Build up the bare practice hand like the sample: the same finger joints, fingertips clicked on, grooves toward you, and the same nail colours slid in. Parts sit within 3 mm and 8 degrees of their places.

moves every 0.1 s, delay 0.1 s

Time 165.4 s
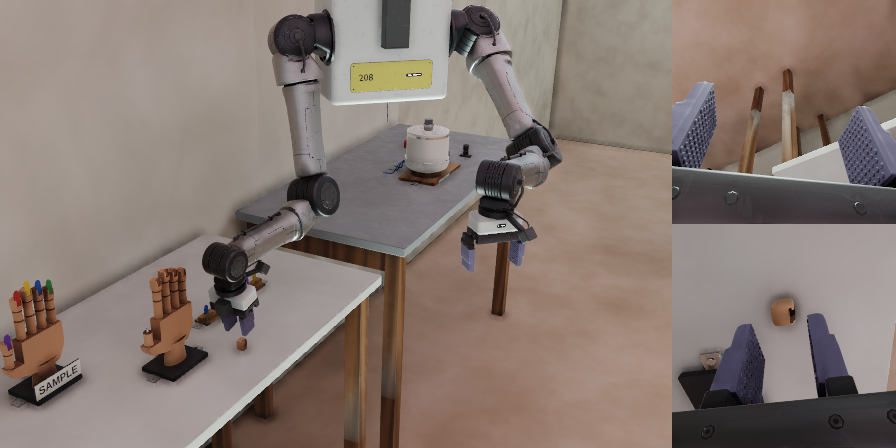C523 R448723630511598518587500451035e490663686 L580671606500600500404500474094e616634679

hold
hold
hold
R499505499
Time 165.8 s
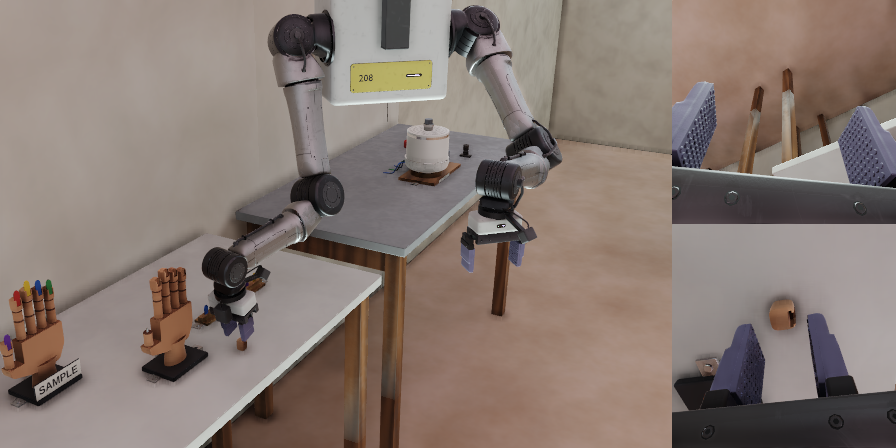C523 R448724630510598518587500451035e491663686 L580671606500600500404500474094e616634679

R499510499e502497494
R499515499e504496491
R500518499500499501464e504495490
R500516499e501497493
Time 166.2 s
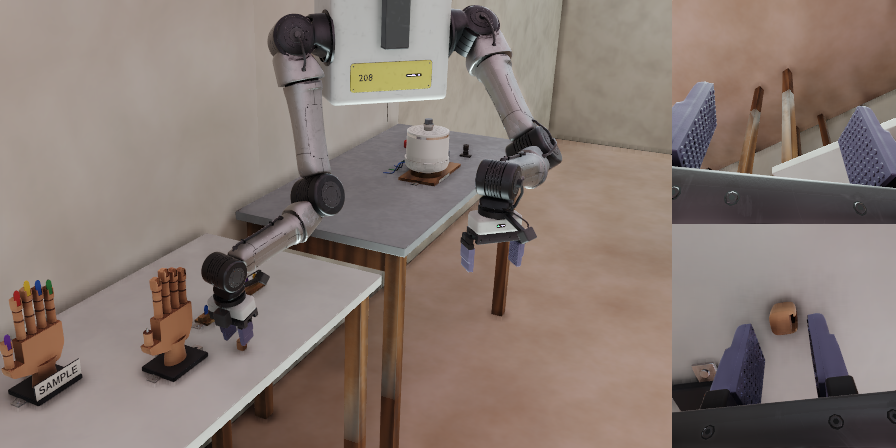C523 R447729630510598518587500451035e491662683 L580671606500600500404500474094e616634679

R499511500
hold
R500501500
hold
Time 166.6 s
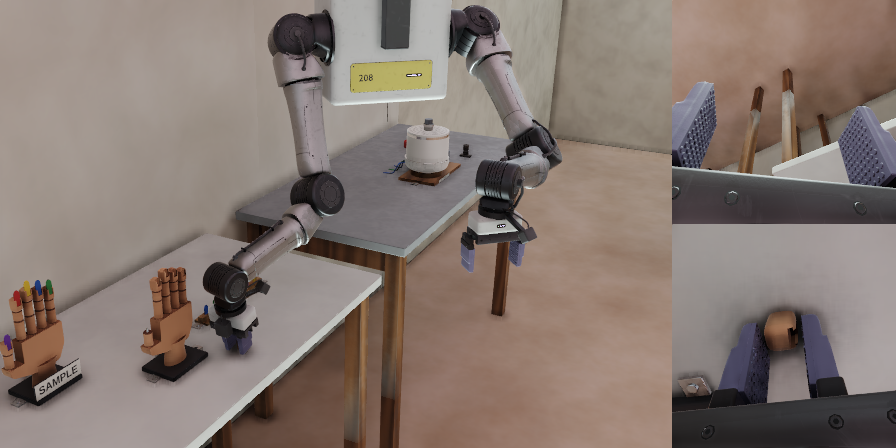C523 R447733630509598518588501452020e491661682 L580671606500600500404500474094e616634679

hold
hold
hold
R500493500
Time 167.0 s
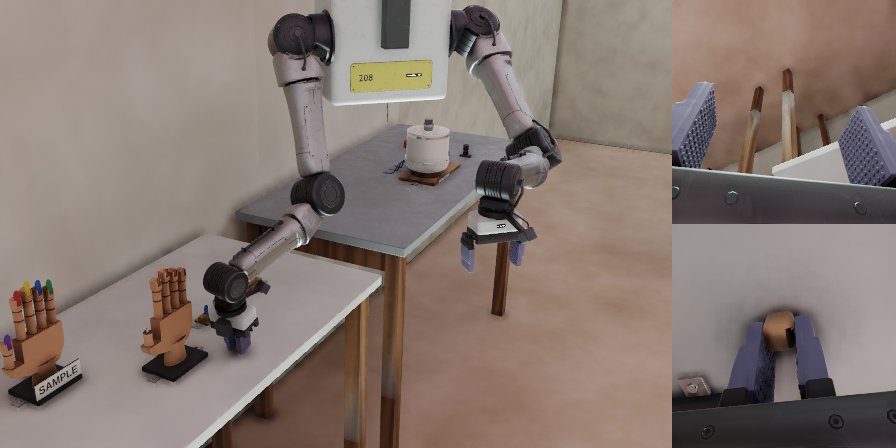C523 R447733629509598518588501452019e491661682 L580671606500600500404500474094e616634679

R500484500
R500470499
R500458499e520493495
R500450499e524490490
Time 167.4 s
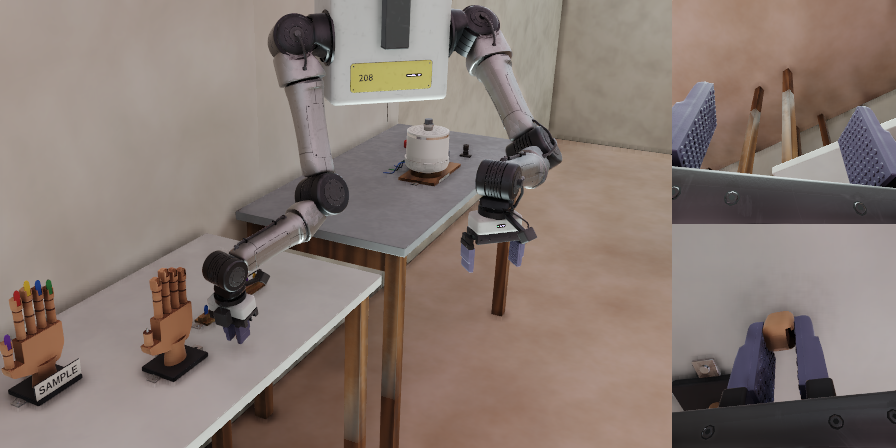C523 R447721629509598518588501452019e496660681 L580671606500600500404500474094e616634679

R500446499e526485483
R497445498e526479475
R495445496e525473467
R491446492e518469460
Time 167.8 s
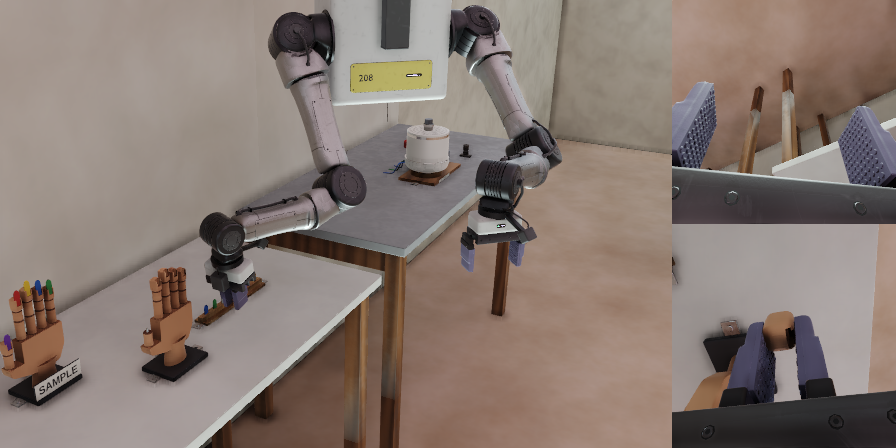C523 R446699629509598518588501452019e506652671 L580671606500600500404500474094e616634679

R485450487e509466455
R476456480e497463450
R469463474e486460448
R464470470e477458448
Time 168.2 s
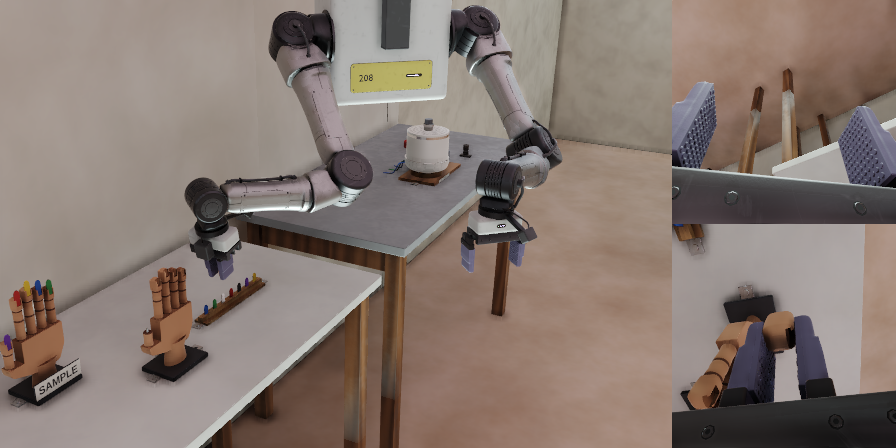C523 R439682623509598518588501452019e507642657 L580671606500600500404500474094e616634679

R462476468500501500500e470459453
R461478467e463467462
R461478467500500500500
R461481468
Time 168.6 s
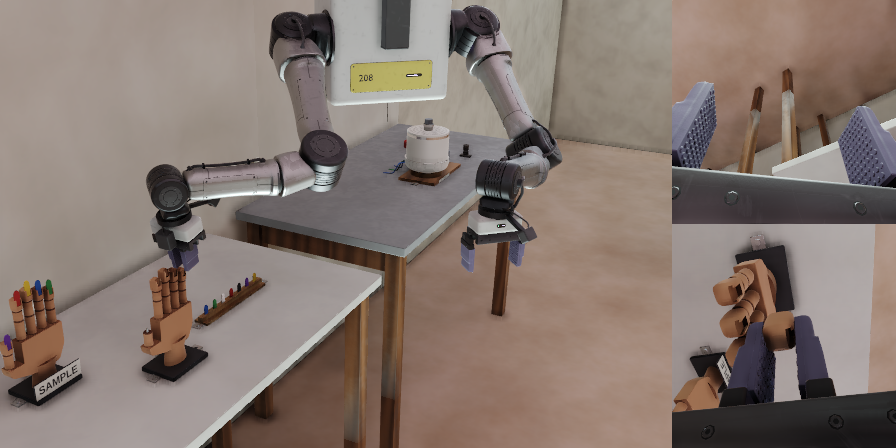C523 R420671609510598519587500451019e489624636 L580671606500600500404500474094e616634679

R462486469
R467502473
R474520478499501500500
R485539487
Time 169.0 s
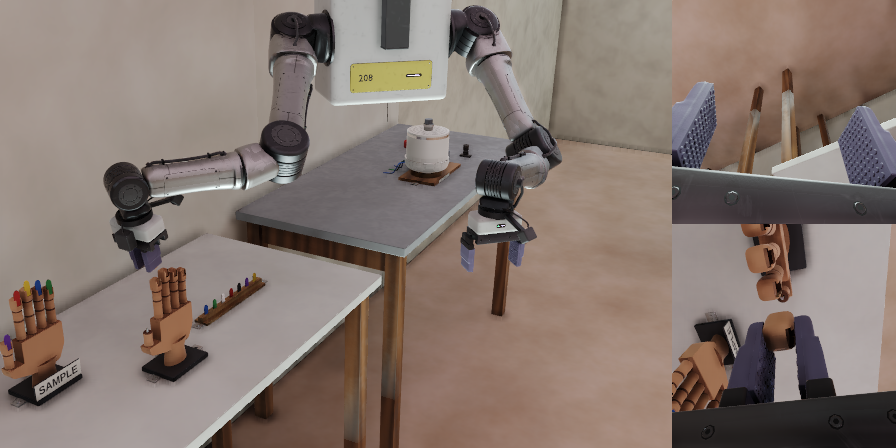C523 R405671599510598519587501451019e470619633 L580671606500600500404500474094e616634679

R493550494
R498554499
R500550500
R501537500
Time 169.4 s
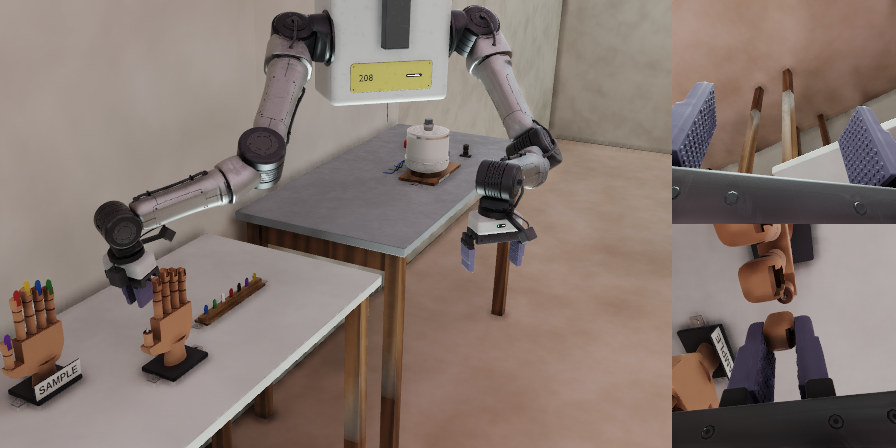C523 R403689597510598519587500451019e462624637 L580671606500600500404500474094e616634679

R501523500
R501511500
R500504500500500500500
hold
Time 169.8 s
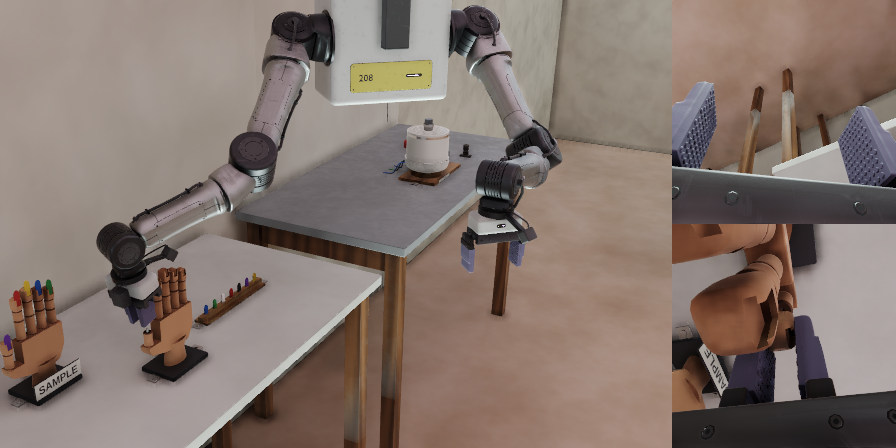C523 R403697597510598518587500451019e457627640 L580671606500600500404500474094e616634679

hold
R500504501
R499508501500500499500
R499510501
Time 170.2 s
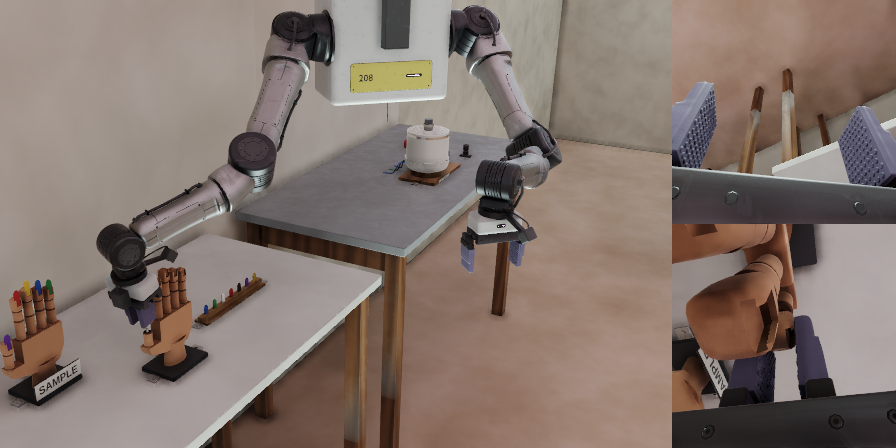C523 R403698597510598519587500451019e457627640 L580671606500600500404500474094e616634679

R499510501
R501512500
R500513500
R500514501
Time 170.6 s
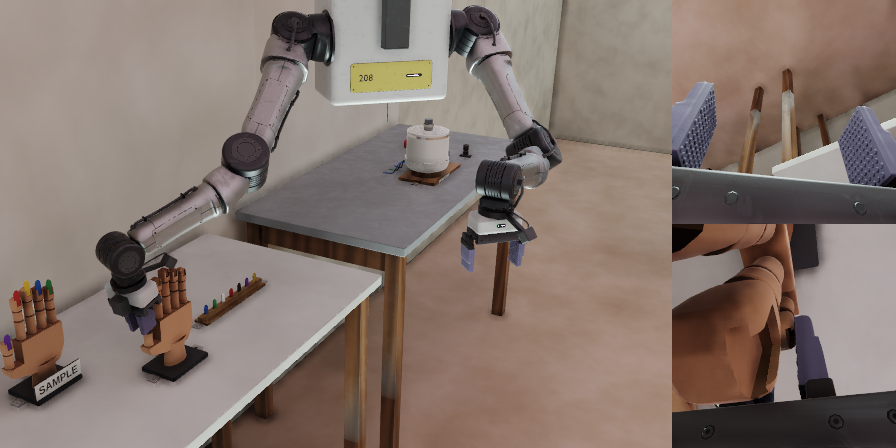C523 R403703597512597519587499451019e452628642 L580671606500600500404500474094e616634679

R500513501
R501514501
R501513501
R501510501
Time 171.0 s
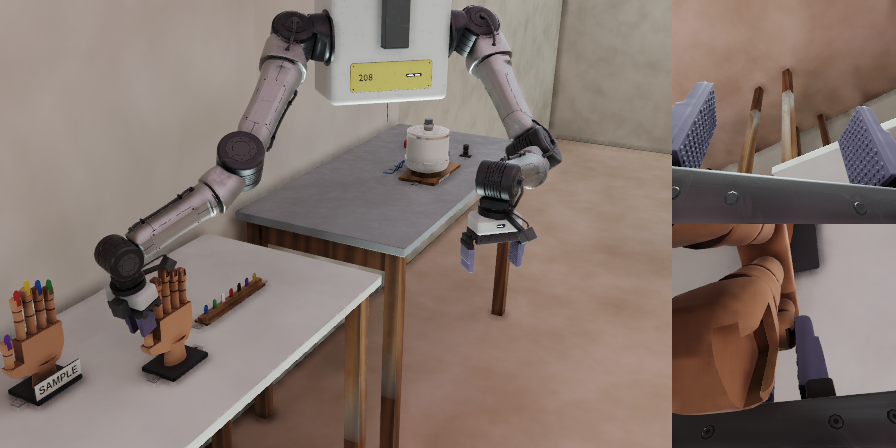C523 R403703597512597520587500450019e451627642 L580671606500600500404500474094e616634679

R500506501
R500503501
R500499501
hold
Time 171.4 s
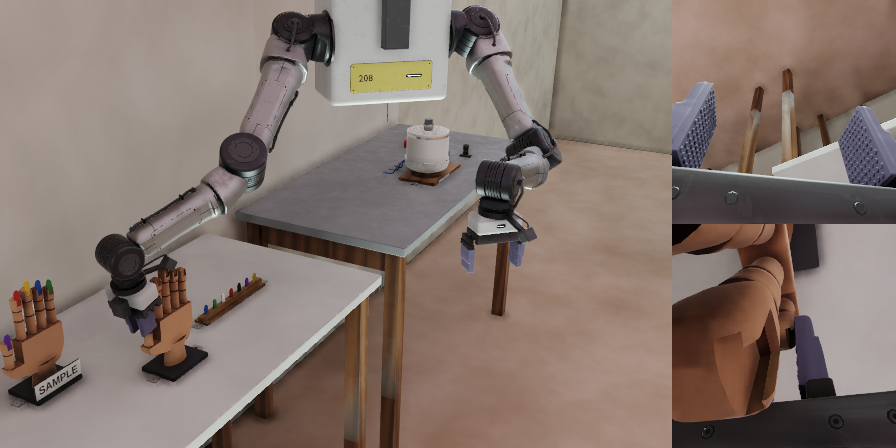C523 R403703597511598519587499451019e453628642 L580671606500600500404500474094e616634679

hold
hold
hold
R500499500501500500517
R500500500
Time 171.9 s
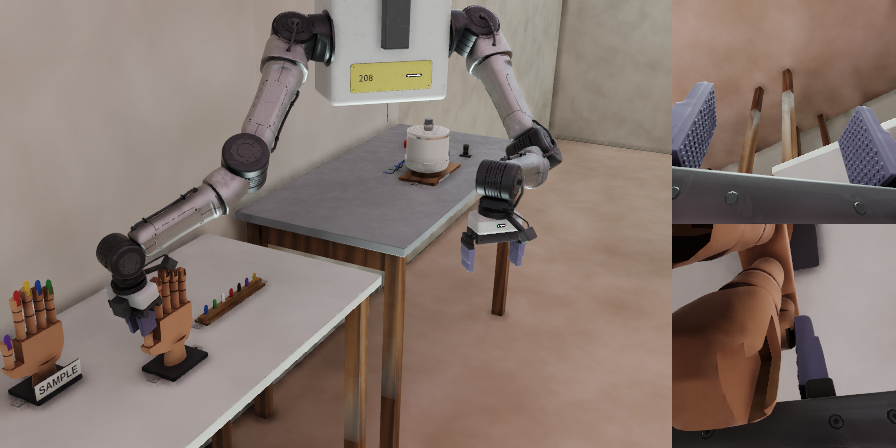C523 R403703597511598518587500451019e453628642 L580671606500600500404500474094e616634679

hold
R500500501500500500500
hold
hold
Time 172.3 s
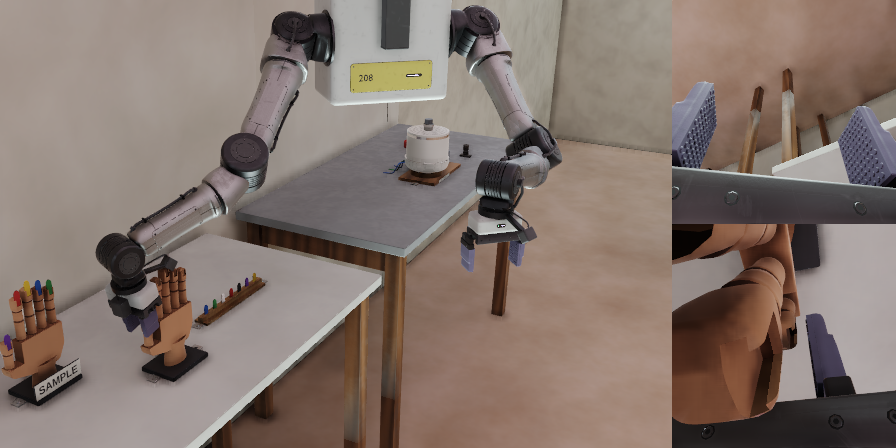C523 R403703598511598519587500451036e453628642 L580671606500600500404500474094e616634679

hold
hold
R500493500
R500484500
R501469500
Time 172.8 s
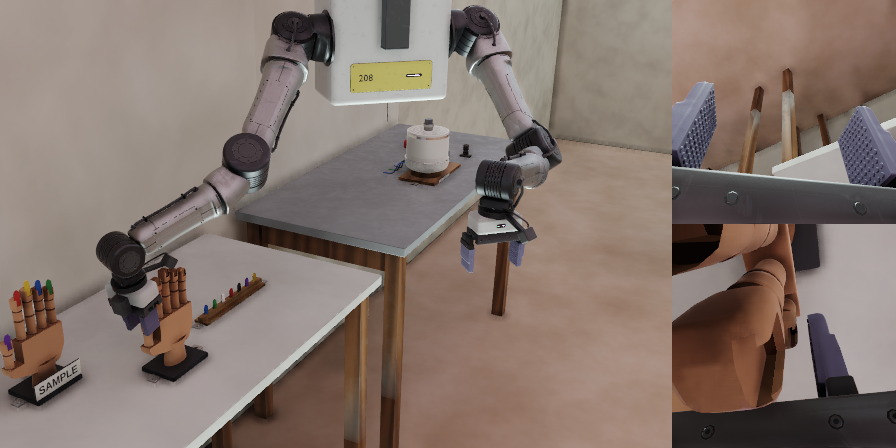C523 R403701598511598519587500451036e454628641 L580671606500600500404500474094e616634679

R501457502e527488488
R502448505
R503446510
R506448518
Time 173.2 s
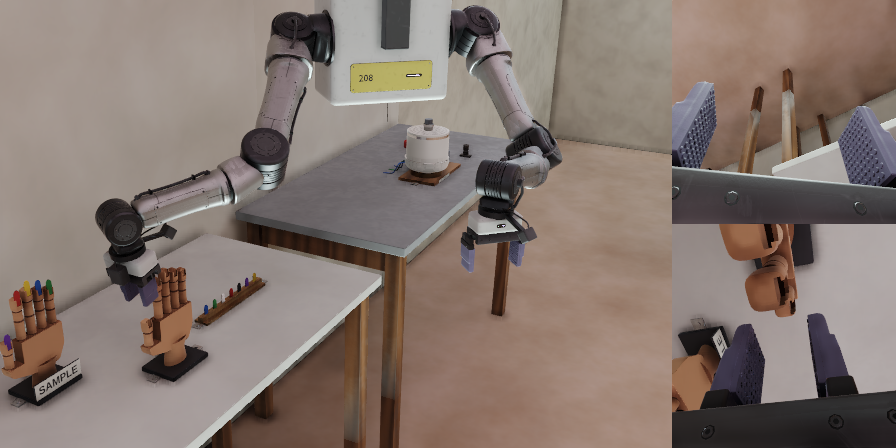C523 R404680600511598518587499451036e467623635 L580671606500600500404500474094e616634679

R509455526
R512471535e535491497
R514488543501500500482e536497502
R517507548e533509510
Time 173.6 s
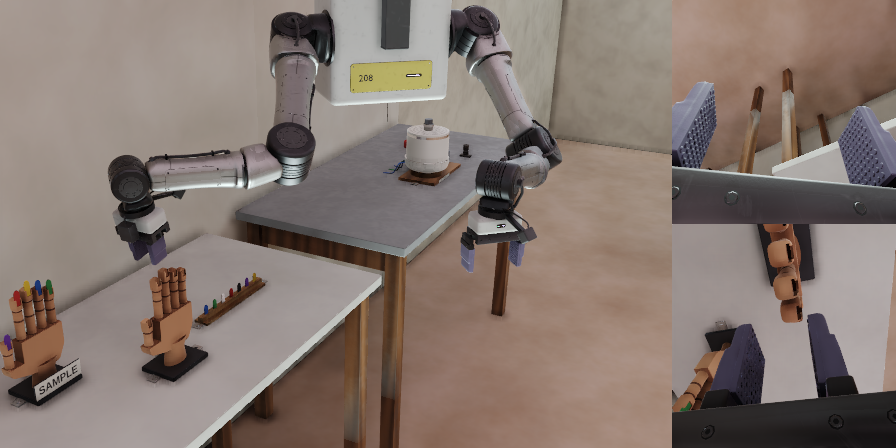C523 R409667613511598518587499450036e481620634 L580671606500600500404500474094e616634679

R517521550
R516527550
R515528548
R515528547
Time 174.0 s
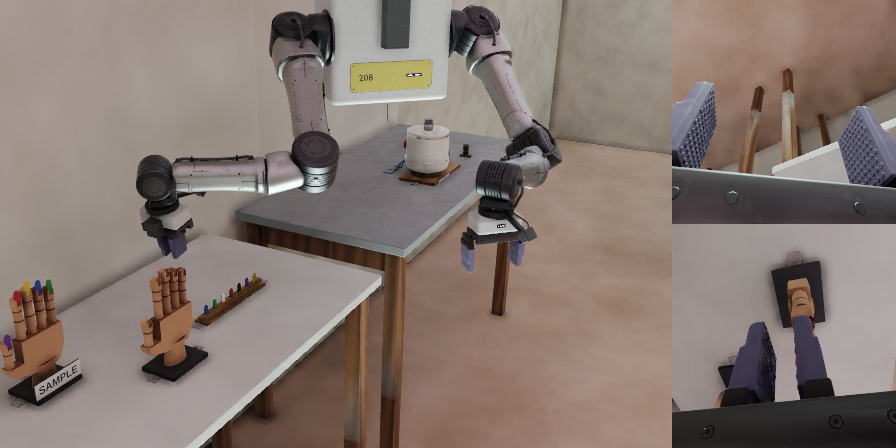C523 R417676633511598518587500450018e492628640 L580671606500600500404500474094e616634679

R516528547500500500500
R516528547
R516527547
R516527547
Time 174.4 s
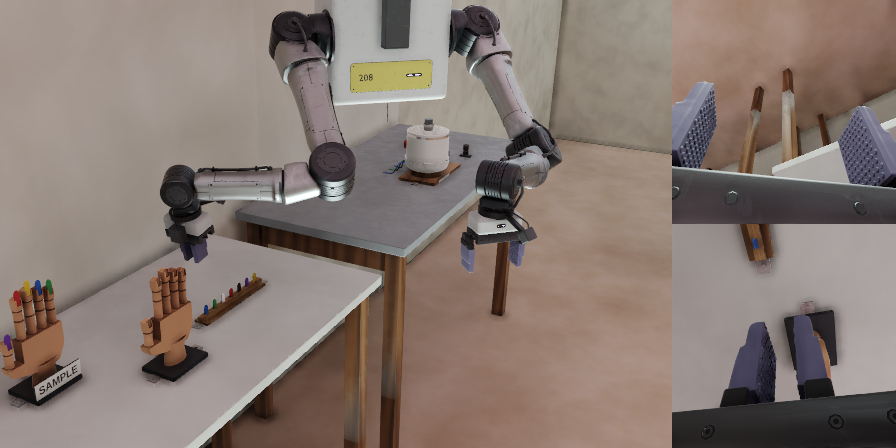C523 R425688652511598518587499450018e502636650 L580671606500600500404500474094e616634679

R516527547
R516528546
R515528547
R515527547e515516531
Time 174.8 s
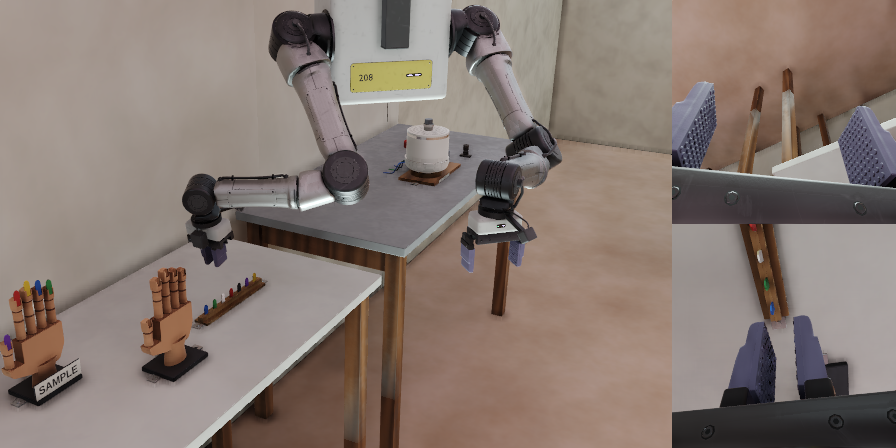C523 R433699670511598518587500450018e509643660 L580671606500600500404500474094e616634679

R515527547500500501500e514511525
R516528546e512504515
R516528545e507500506
R515527542e502500502
